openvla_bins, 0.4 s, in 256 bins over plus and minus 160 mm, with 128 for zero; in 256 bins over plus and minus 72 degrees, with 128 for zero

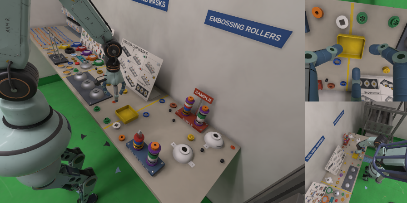R -193 -34 778, -11 75 65, -32 -65 69, 55, tips 0 -36 146, 30 18 147, -31 18 146. Base. Camera 678, 11 -76 -65

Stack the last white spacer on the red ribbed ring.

130 153 121 125 148 145 97 128 128 128 130 129 128 126 128 128 128 128 128
